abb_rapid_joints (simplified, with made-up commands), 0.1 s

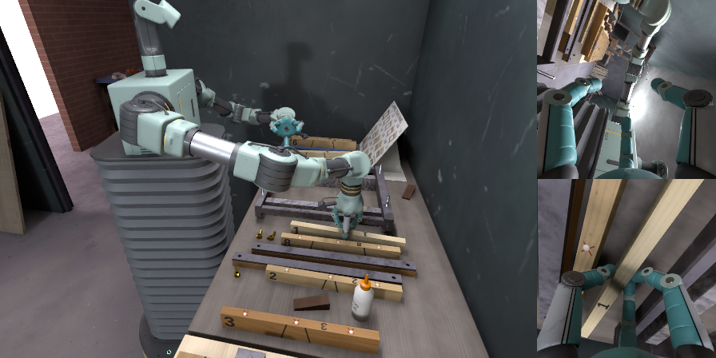R joints 76 21 -93 60 -124 91 119, 611 -170 44, 0 0 -100, 28 96 0, 15, tips 0 -25 147, 11 8 143, -4 8 145. L joints 34 52 -41 106 -52 62 -38, 430 107 271, -1 -100 1, 87 0 50, 78, tips 0 47 147, 41 -24 147, -41 -24 147. Torso joints 431. Base. Camera 391 -948 663, -3 88 -48, 100 2 -3
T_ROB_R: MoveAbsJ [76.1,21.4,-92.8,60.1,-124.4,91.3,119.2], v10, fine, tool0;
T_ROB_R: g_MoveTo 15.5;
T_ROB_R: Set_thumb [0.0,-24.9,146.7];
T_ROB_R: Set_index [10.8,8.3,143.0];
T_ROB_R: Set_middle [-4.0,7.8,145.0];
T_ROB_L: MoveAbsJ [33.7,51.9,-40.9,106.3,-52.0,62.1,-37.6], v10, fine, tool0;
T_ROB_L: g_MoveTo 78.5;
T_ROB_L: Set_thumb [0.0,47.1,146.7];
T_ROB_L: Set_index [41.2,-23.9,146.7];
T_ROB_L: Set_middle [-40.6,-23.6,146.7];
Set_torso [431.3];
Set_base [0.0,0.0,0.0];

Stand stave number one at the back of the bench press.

T_ROB_R: MoveAbsJ [77.0,21.9,-92.8,61.1,-124.2,92.1,119.3], v40, fine, tool0;
T_ROB_R: g_MoveTo 0.0;
T_ROB_R: Set_thumb [0.0,-3.9,137.7];
T_ROB_R: Set_index [1.8,-0.7,137.0];
T_ROB_R: Set_middle [9.0,-7.2,134.0];
T_ROB_L: MoveAbsJ [45.0,51.4,-48.6,108.0,-64.0,59.4,-22.5], v500, fine, tool0;
T_ROB_L: g_MoveTo 78.8;
T_ROB_L: Set_thumb [0.0,47.0,146.7];
T_ROB_L: Set_index [41.5,-24.2,146.7];
T_ROB_L: Set_middle [-40.9,-24.1,146.7];
Set_base [0.0,0.1,0.0];
